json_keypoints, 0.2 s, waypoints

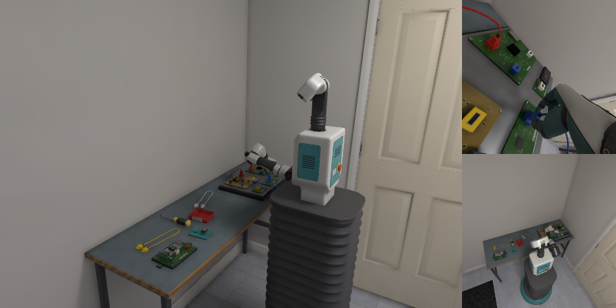R 453 -496 83, -22 -5 -97, 0 -100 5, 5, tips 14 34 124, 15 61 125, 6 46 62, -10 43 56, -22 42 51. Base. Camera -448 1356 888, 52 -80 -31, -84 -55 1
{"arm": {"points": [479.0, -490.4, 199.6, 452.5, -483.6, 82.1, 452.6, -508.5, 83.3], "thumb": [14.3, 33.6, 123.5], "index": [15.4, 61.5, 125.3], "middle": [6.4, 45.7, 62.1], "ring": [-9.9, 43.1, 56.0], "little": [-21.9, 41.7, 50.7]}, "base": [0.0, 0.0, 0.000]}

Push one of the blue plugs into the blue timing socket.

{"arm": {"points": [477.4, -488.5, 175.5, 451.3, -483.8, 58.0, 451.5, -503.8, 58.9], "thumb": [22.3, 68.2, 105.9], "index": [23.4, 24.4, 105.3], "middle": [6.3, 45.7, 62.3], "ring": [-10.0, 43.1, 56.1], "little": [-21.5, 41.7, 50.7]}, "base": [-0.1, 0.0, 0.000]}
